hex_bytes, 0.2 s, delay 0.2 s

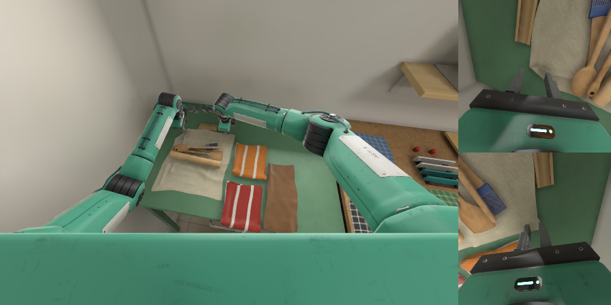R -10 658 590, 4 97 25, 18 -25 95, 18. L -224 661 623, 6 95 30, -13 30 -95, 44. Base. Head 0 55. Camera 1505, 0 82 57, 100 0 0

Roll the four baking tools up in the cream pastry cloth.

8008008007F6801801D588017FC8047F580380A995800800800800800
